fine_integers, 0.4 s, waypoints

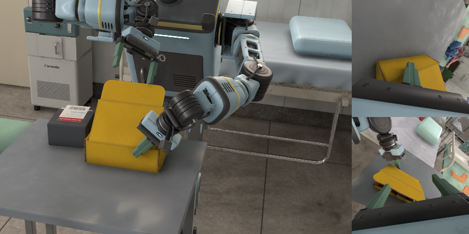R 510 -14 249, 77 2 -64, 47 -70 54, 110. L 648 40 70, -8 -63 -77, 2 -77 63, 0. Base. Camera 1806 350 762, -89 -16 -44, -20 98 5
50994,-1434,24908,23885,10184,11315,10979,64838,3991,7024,24537,-53,-1033,0,0,0,0

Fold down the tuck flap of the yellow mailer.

50611,-1479,23268,23676,10161,11586,10982,64771,3950,7054,24531,-65,-1052,0,21,-16,0
